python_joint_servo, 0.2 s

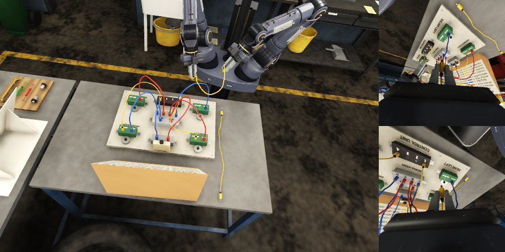R joints 5 -1 17 123 -10 44 -28, 374 -151 225, 27 26 -93, -69 72 0, 12. L joints -24 -3 19 123 -16 38 3, 336 7 304, 41 -43 -81, 72 70 0, 12. Torso joints 581. Base. Camera 1311 44 1108, -57 -10 -82, -31 94 10
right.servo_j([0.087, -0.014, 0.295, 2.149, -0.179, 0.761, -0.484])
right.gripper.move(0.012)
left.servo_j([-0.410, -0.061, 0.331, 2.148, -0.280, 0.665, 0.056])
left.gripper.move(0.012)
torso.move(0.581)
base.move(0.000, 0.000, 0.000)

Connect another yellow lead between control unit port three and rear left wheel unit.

right.servo_j([0.144, -0.039, 0.220, 2.176, -0.058, 0.674, -0.703])
right.gripper.move(0.000)
left.servo_j([-0.432, -0.025, 0.409, 2.201, -0.495, 0.588, 0.395])
left.gripper.move(0.000)
